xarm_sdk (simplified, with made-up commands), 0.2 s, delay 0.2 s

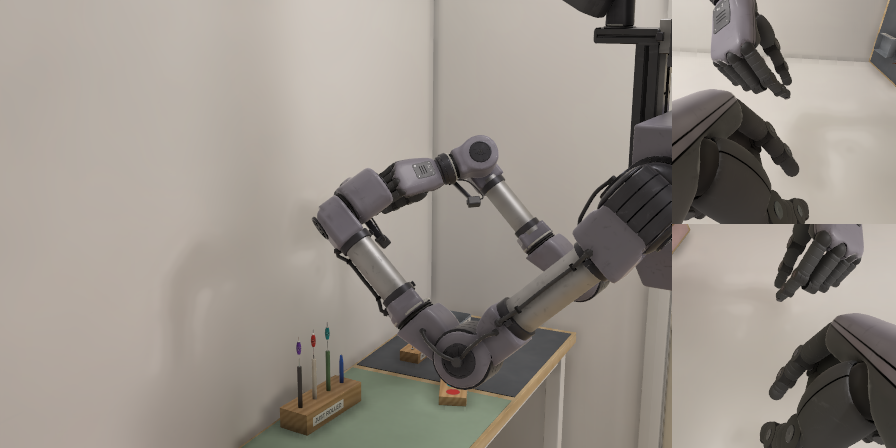R 645 -60 448, 79 5 -61, 13 96 26, 9, tips 15 30 124, 22 64 126, 5 43 74, -11 40 66, -27 38 60. L 636 110 448, 78 -14 -60, -3 96 -26, 10, tips 15 -29 125, 22 -63 126, 5 -44 74, -11 -40 66, -27 -38 59. Base. Camera -328 1512 882, 55 -80 -24, -82 -57 -2
right.set_servo_cartesian([645.5, -59.9, 448.1, 157.1, 48.7, 154.5])
right.set_gripper_position(79)
right.move_thumb(15.2, 29.7, 124.4)
right.move_index(21.9, 63.8, 125.8)
right.move_middle(5.0, 43.5, 74.5)
right.move_ring(-11.3, 39.7, 66.2)
right.move_little(-27.0, 37.6, 59.8)
left.set_servo_cartesian([636.3, 110.2, 448.4, -156.5, 48.8, -160.1])
left.set_gripper_position(84)
left.move_thumb(15.5, -28.9, 124.5)
left.move_index(21.9, -63.2, 125.8)
left.move_middle(5.0, -43.7, 73.9)
left.move_ring(-11.3, -40.1, 66.1)
left.move_little(-27.1, -37.6, 59.3)
base.move(0.0, 0.0, 0.0)

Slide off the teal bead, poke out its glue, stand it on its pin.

right.set_servo_cartesian([645.5, -59.8, 438.8, 156.9, 48.8, 154.4])
right.set_gripper_position(83)
right.move_thumb(14.3, 29.2, 124.0)
right.move_index(21.7, 63.8, 125.1)
right.move_middle(5.0, 43.5, 74.6)
right.move_ring(-11.3, 39.7, 66.3)
right.move_little(-27.0, 37.6, 59.9)
left.set_servo_cartesian([636.5, 110.4, 439.0, -156.4, 48.7, -160.1])
left.set_gripper_position(83)
left.move_thumb(15.5, -29.0, 124.5)
left.move_index(21.7, -64.2, 125.7)
left.move_middle(5.0, -43.7, 74.0)
left.move_ring(-11.4, -39.5, 65.8)
left.move_little(-27.1, -37.7, 59.3)
base.move(0.3, 0.1, 0.0)
